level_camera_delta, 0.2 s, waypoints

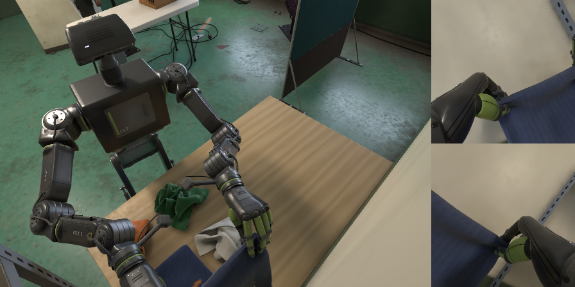R -102 601 59, 43 65 -63, 42 -76 -50, 3, tips 18 35 125, 22 53 126, 7 52 127, -13 48 122, -28 49 109. L 54 600 207, 21 61 -77, -42 77 49, 3, tips 14 -34 125, 22 -52 126, 2 -51 126, -13 -48 122, -27 -49 110. Base. Camera 1849, -3 76 65, 100 5 0

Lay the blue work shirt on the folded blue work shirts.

R497502479499499499497t502539481i496476489m498488493r500500500l500501500 L498502478499499499497t505461482i496523490m502510494r501505498l500499500 B500500500
